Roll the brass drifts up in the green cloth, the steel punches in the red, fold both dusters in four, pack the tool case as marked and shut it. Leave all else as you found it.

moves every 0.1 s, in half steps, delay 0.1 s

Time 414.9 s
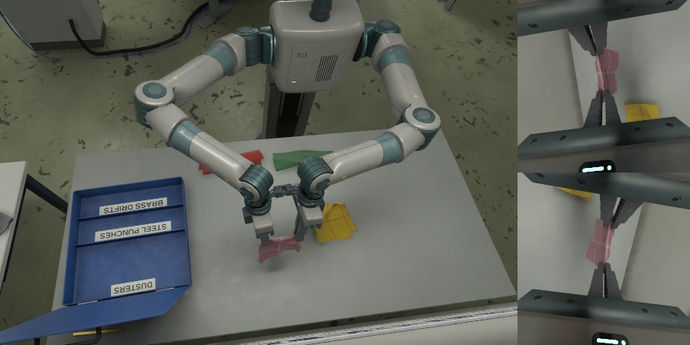C563 R507740307514595471517469407004e428671380 L532740311497595468483531594007e605681374

B499429500
B498428500
B498427500
B498427500
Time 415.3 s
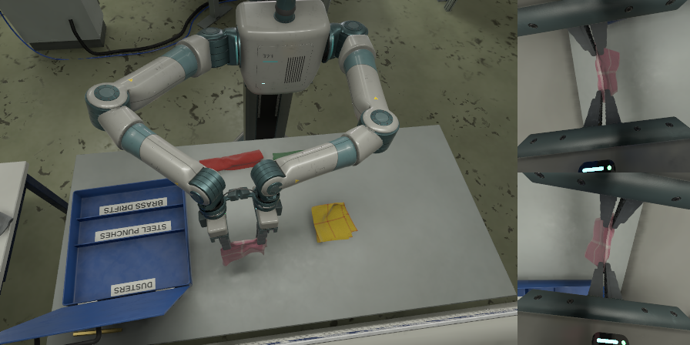C563 R478740304514595471517469407004e399671377 L503740308497595468483531594007e576681371

B498427500
B498427500
B498428499
B498429499
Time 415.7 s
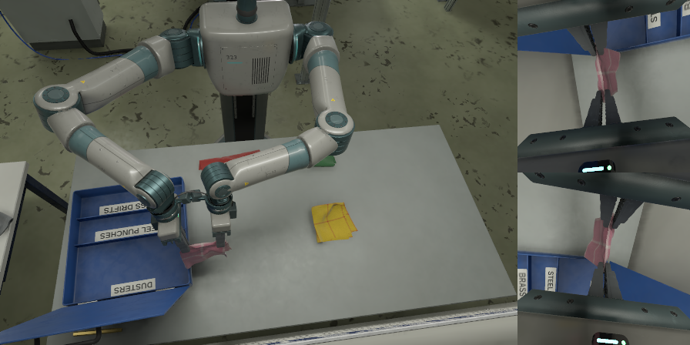C563 R448740301514595471517469407004e369671374 L473740306497595468483531594007e546681368

B498430500
B498431500
B498434500
B499437500
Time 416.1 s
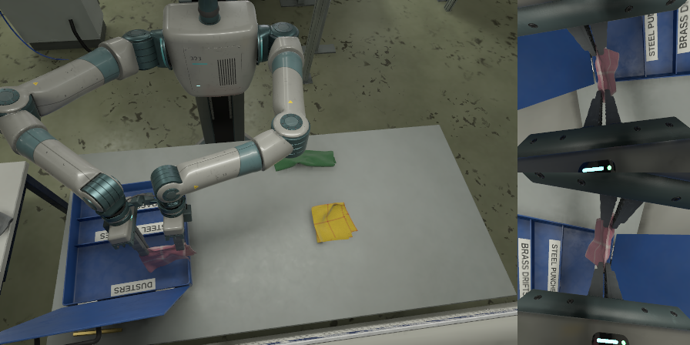C563 R419740299514595471517469407004e340671372 L444740303497595468483531594007e517681366

B499440500
B499443500
B498447500
B499451500
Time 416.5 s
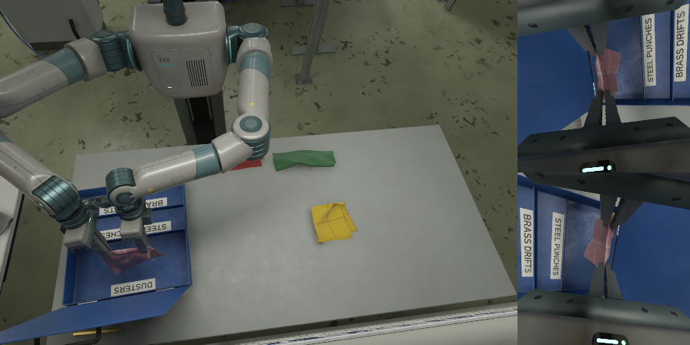C563 R395740296514595471517469407004e317671370 L420740301497595468483531594007e494681364

B499455500
B499459500
B499463500
B499468500
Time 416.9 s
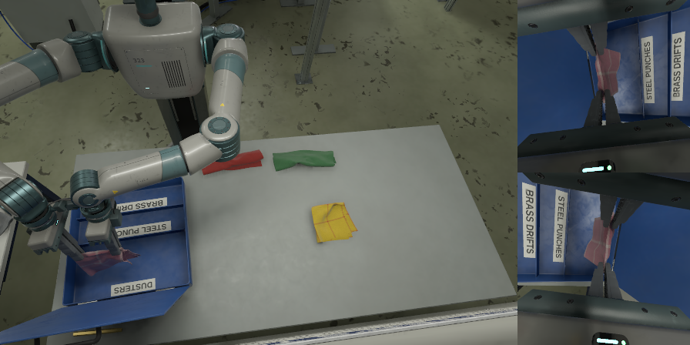C563 R376740295514595471517469407004e300671368 L401740299497595468483531594007e477681362

B499474500
B499479500
B500484500
B500489500
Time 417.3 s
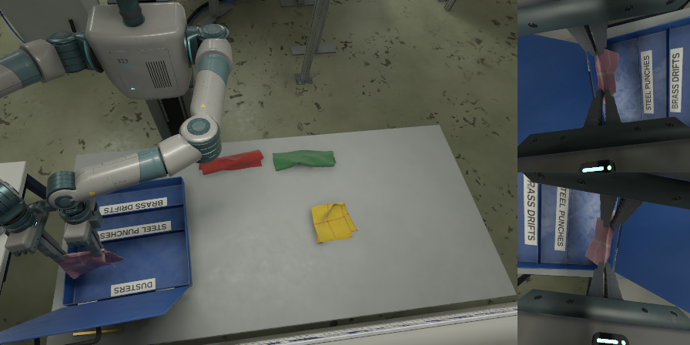C563 R366740294514595471517469407004e290671367 L391740298497595468483531594007e467681361

hold
hold
hold
hold
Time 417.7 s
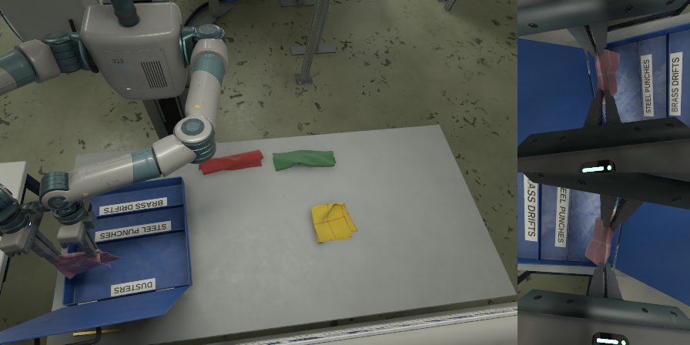C563 R364740294514595471517469407004e289671367 L389740298497595468483531594007e466681361

hold
hold
R501498503 L501498503
hold
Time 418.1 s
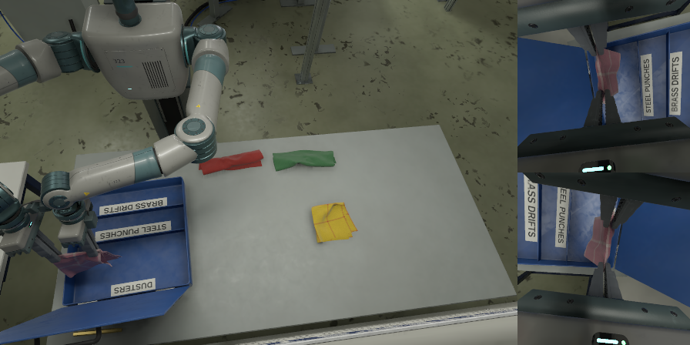C563 R364740294514595471517469407004e289671367 L389740298497595468483531594007e466681361

hold
hold
hold
hold
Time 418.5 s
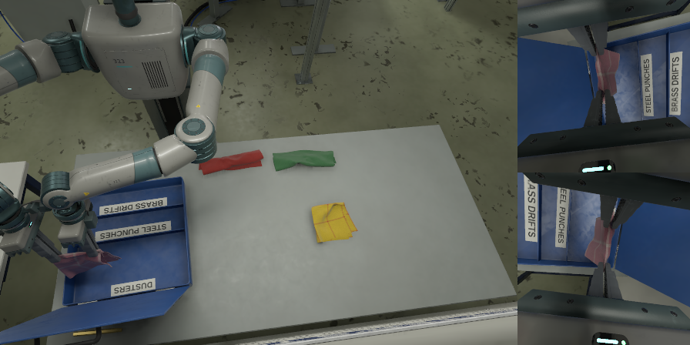C563 R364740294514595471517469407004e289671367 L389740298497595468483531594007e466681361

hold
R503502495 L503502495
R504508484498500499500 L506508485498500499500
R507518472496500500500 L508518473496500500500
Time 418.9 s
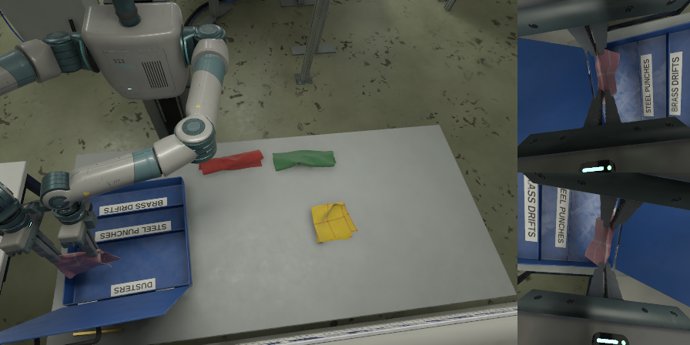C563 R364740293514595471517469407004e289671367 L389740298497595468483531594007e466681361

R508526461494500499500 L510524462494500499500
R509530455494498499500 L511528456494500499500
R508532452494498499500 L510530453494500499500
R508536457492498498500 L510536457494498499500
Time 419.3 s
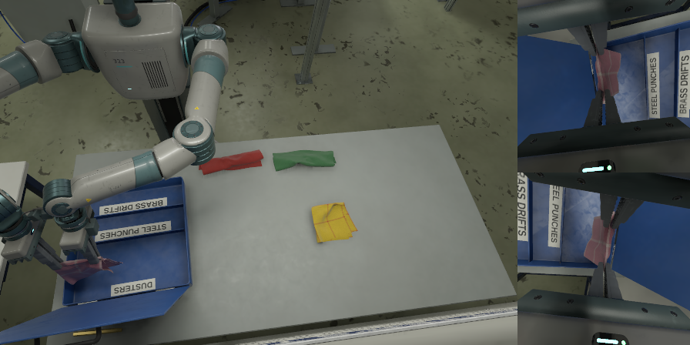C563 R365744287515594469517467407004e292675364 L390744292498594466483533593007e464685361

R508540461492500498500 L507540463491498500500
R508546470492500498500 L508546470491500500500
R506550476491500500500e511528488 L506550476491500500500
R507552479491500500500e511530488 L507552479492500498500
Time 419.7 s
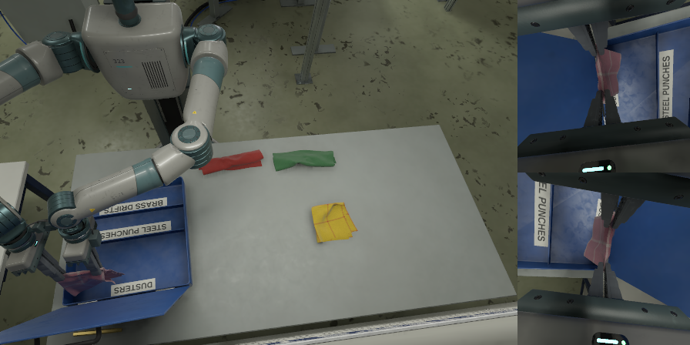C563 R366751281516593466517463409004e294679362 L391751286498593463483537591007e463689360

R505550478491500500500e510528490 L507550479492500498500
R506542476492500498500e514528487 L506542476492500498500
R506534473492500498500 L507534474492500498500
R508524473494500499500 L509524471
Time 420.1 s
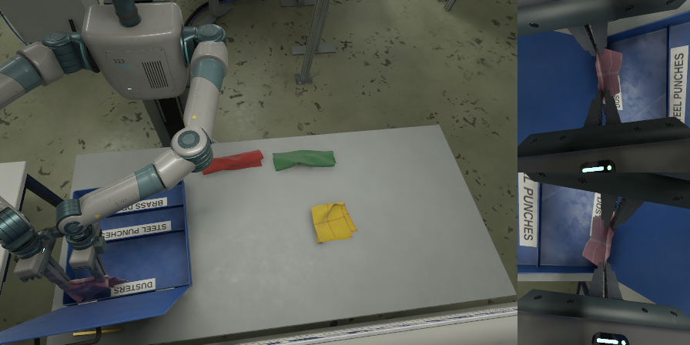C563 R367759277517591462517459410004e295683361 L392759282499591459483540590007e461694360

R508516470494500499500 L509518471494500499500
R508512473 L507512474
R507508479496500500500 L507508479496500500500
R505504487
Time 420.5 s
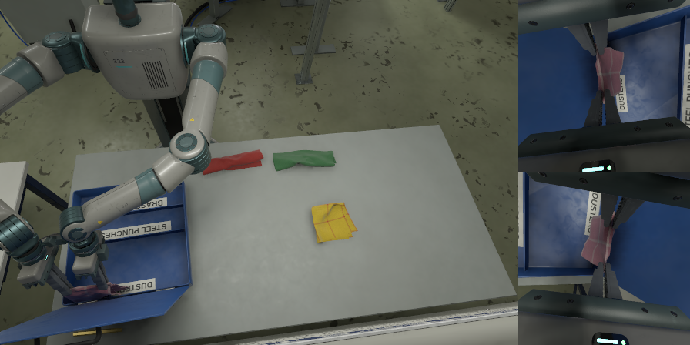C563 R368762272517590460517457411004e297685359 L393762277500590457483543589007e460696360

L503500495497500501500
hold
hold
hold
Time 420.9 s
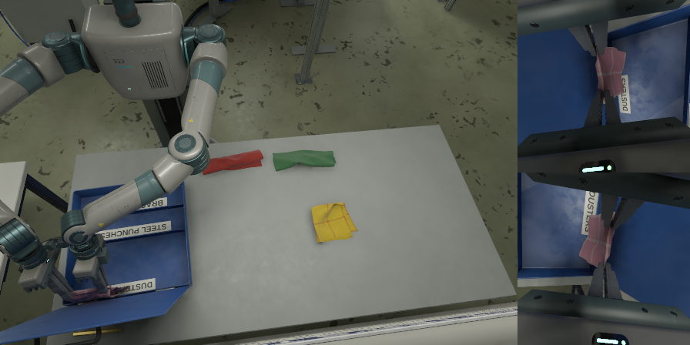C563 R368762271517589459517456412004e298685359 L393762275500590456483544588007e459696360

hold
hold
R501502503 L503502504
R501508503 L502508505
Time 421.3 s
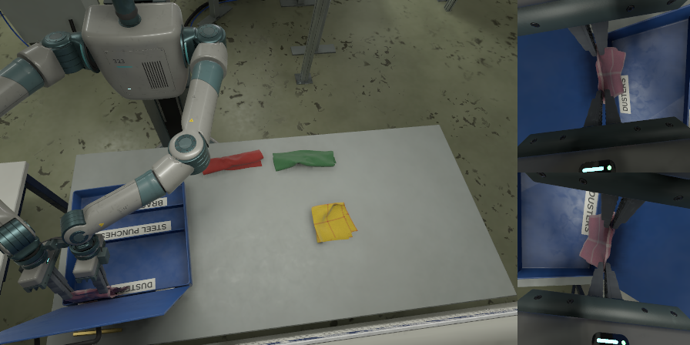C563 R368762271517589459517456412004e298685359 L393762275500590455483544588007e459697360

R502516505497500501500 L502516505498500499500
R501522507496500500500 L502522508e498510499
R498524515 L501524514496500500500
R499524522496500500500 L499524522496500500500
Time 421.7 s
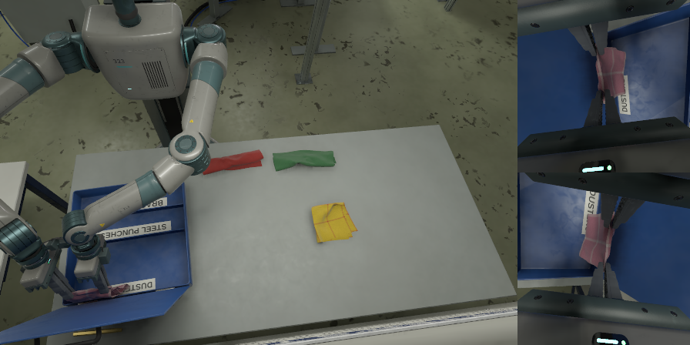C563 R368765271517589458517455412004e297687359 L393765276500589455483544588007e460698360

R497522530496500500500 L497522530494500499500
R496520537494500499500 L496520537
R495518538 L496520539496500500500
R494518540 L495520541496500500500
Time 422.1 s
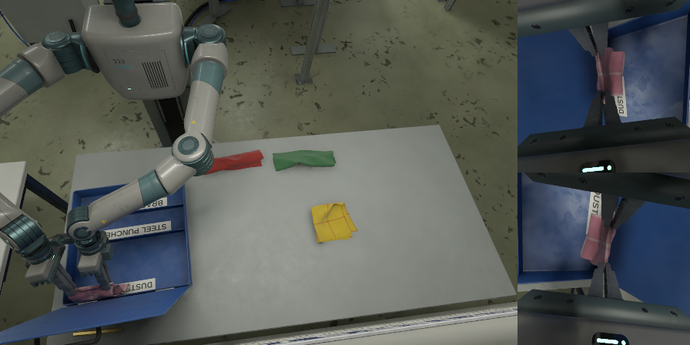C563 R367769275517588455517453413004e293689361 L392769280500588452484547587007e463699360

R494520540497500498500e481510510 L495520541
R494522543e480506512 L495522541
R494524543 L495522541498500499500
R494522543498500499500 L495524541
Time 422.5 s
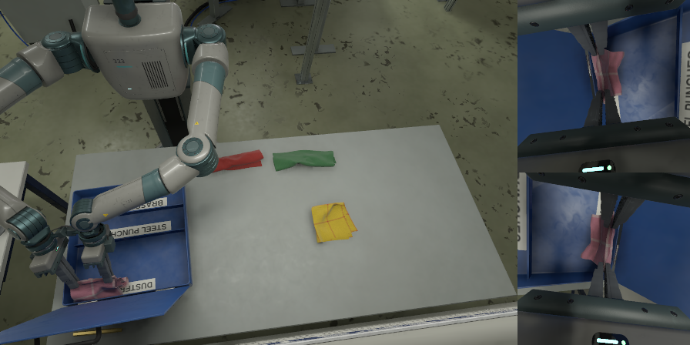C563 R366772281518587454516451414004e289689363 L391772285500587451483549586007e465700360

R495524541 L495524541498500499500
R495526541497500501500 L495524541
R495524538 L495524538
R494524536 L496524537
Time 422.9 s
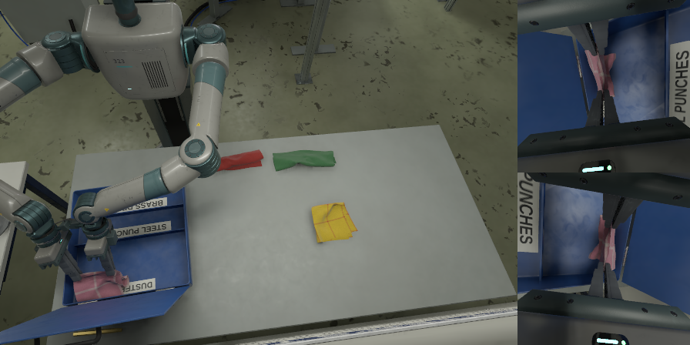C563 R365776287518586453516450415004e286692365 L390776291501587450484549585004e467702360

R495522534 L495524534
R496522532 L495522534
R496522532 L496522532500500500490e497510501
R496522532 L498522533
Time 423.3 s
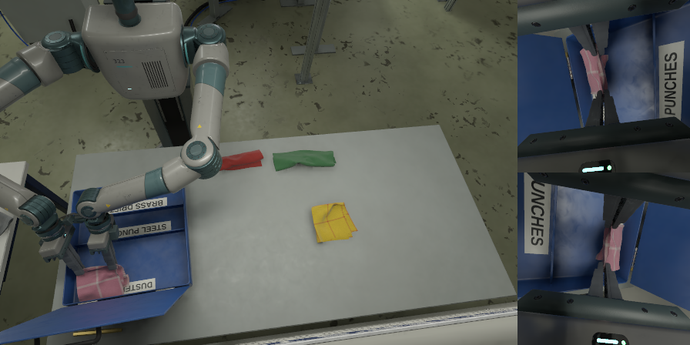C563 R364780292518586452516450415004e284694367 L389780296501587450484549585004e467704360

R496522532 L499522531
R497522530 L497522530
R497522530 L497524530
R497524530 L496524532
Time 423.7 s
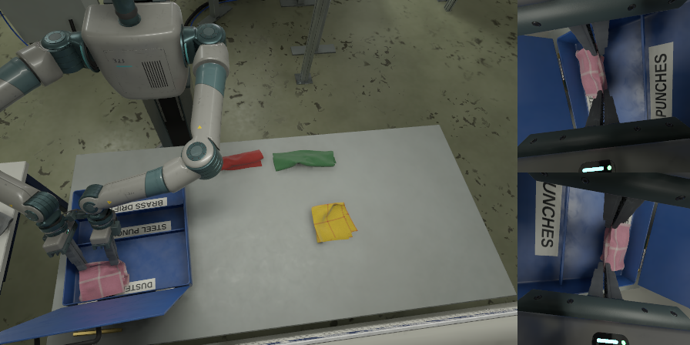C563 R364784296518586452516450415004e282696368 L389784300500587450484550585004e467706360

R496524532 L496524532
R496522532 L496522532
R496522532 L497522530
R497522530 L497522530
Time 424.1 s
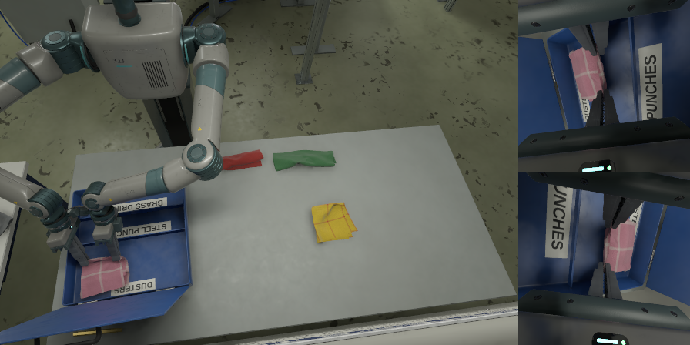C563 R363787300518586452516450415004e280698369 L388788305501587450484549585004e467708360

R497520526 L497518526
R497514521 L497514521
L498508515
L501504510
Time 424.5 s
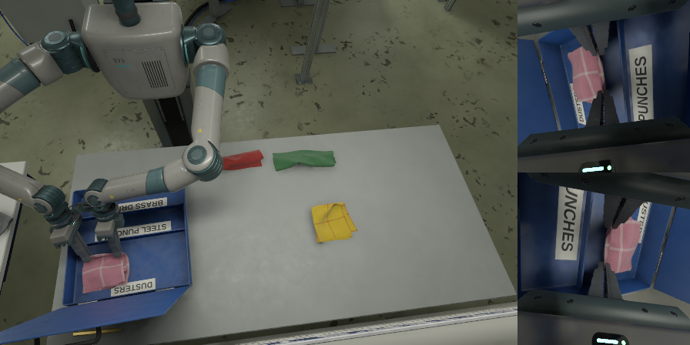C563 R362791304518586452516450415004e279700370 L387790308500587450484550585004e467710361

R500500504
hold
hold
hold
R503496499500500500506 L503498499498500499510
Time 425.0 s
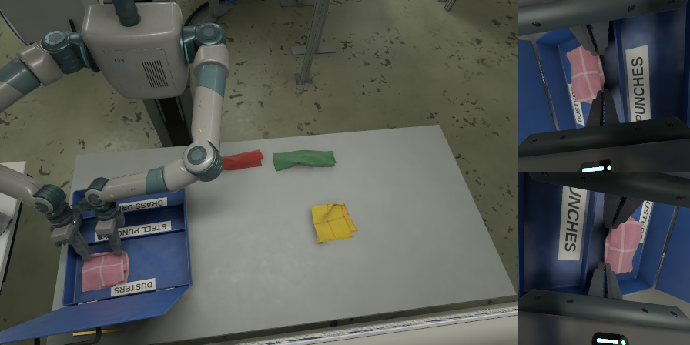C563 R362791304518586453516450415004e279701371 L387791309500587450484550585004e467710361

R502494497500500500522 L504494497498500499523
R503490495 L503490495
R503486495 L503484495
R503478502 L502478501
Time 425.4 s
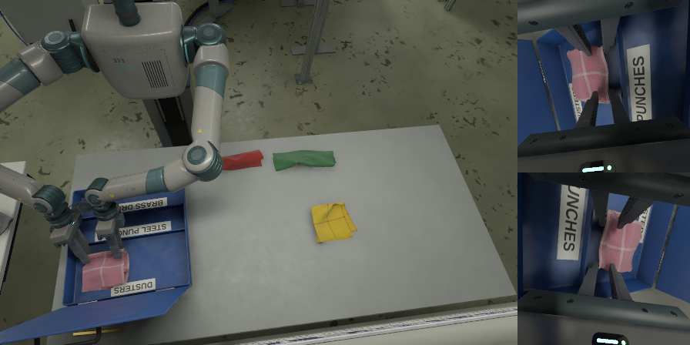C563 R362790304518586453516450415026e279700370 L387790308501586449484550585027e467710361

R501470510500500500504e497482501 L499472511500500500504
R498464520e493478505 L498464520
R498458524 L496460523502500501500
R498452529504500500500 L496452528503500502500
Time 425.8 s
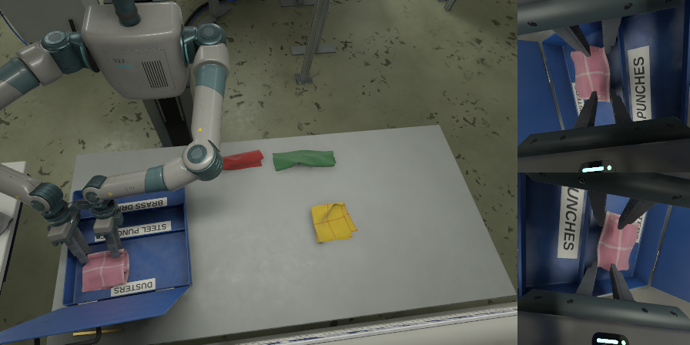C563 R362786305518586453516450415030e278697371 L387786310501586449484550585031e468707360

R497444530506500501500 L496444532508500502500
R496434532510500503500 L498434533510500503500
R497426535512500502504 L497426535512500502504e504454497
R496414537516500504500e495468509 L496414537517500503500e505446498
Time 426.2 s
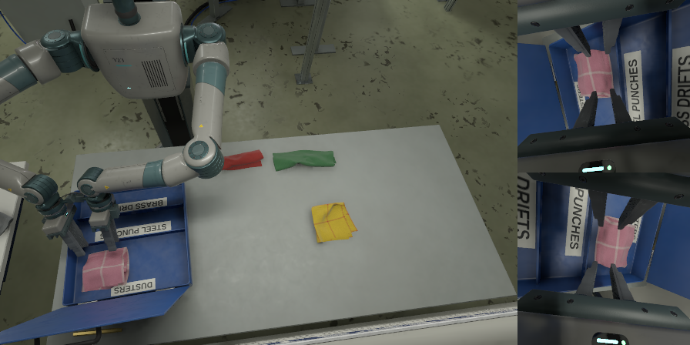C563 R361777310518588456516453413034e276692373 L386777314500588453483546587035e469702360

R494406536520500505500e499436511 L499406538520500505500e506442497
R484408525520500502500e494440515 L518404546523500504500
R472416509517500498500e488442521 L541412553523500504500
R461436492512500495500 L570430560521502500500
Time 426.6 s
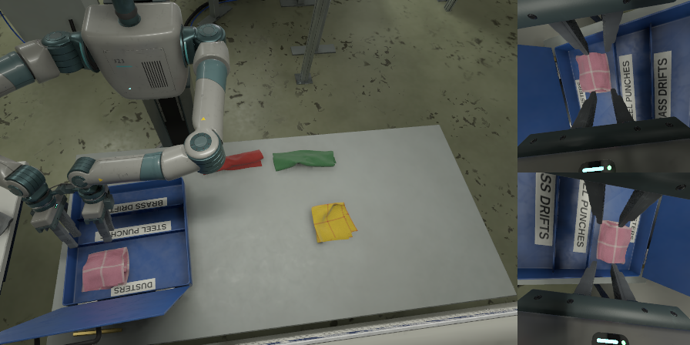C563 R359764313517592465517462409034e274683376 L388763320498593463483536592035e472693360

R452454475505498491500 L592450565517502498500
R446470465501498489500 L605466566515502497500
R443478459499498490500 L613472568513502498503
R442480456497498489500 L616474567513502498500
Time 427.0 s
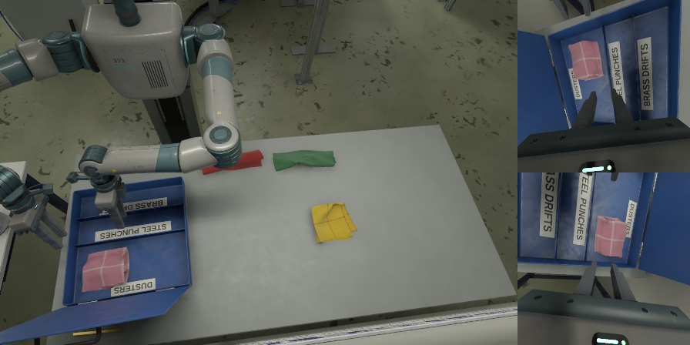C563 R351758309522592467516464408034e269682381 L402757330498596471484529594038e487689362

R440482455497498489500 L618474568513502498500
R442482456497500489500 L618476568515502497500
R439482457497500489500 L618476568515502497500e607484542
R442480456497500489500 L616476567515502497500
